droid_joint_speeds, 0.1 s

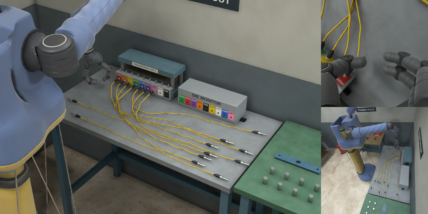R joints 98 -3 -130 82 -68 10 57, 774 38 68, 2 -29 -96, -44 86 -27, 31, tips 0 -27 159, 15 26 160, -15 26 160. Torso joints 844. Base. Camera -1208 -1220 1414, 76 35 -55, 41 -91 0

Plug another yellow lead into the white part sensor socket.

[0.16, 0.12, 0.00, 0.68, 0.51, -0.25, -0.79, 0.79, 0.000, 0.000, 0.000, 0.000, 0.000, 0.000, 0.000, 0.000, 0.000, 0.000, 0.000, 0.000, 0.00]
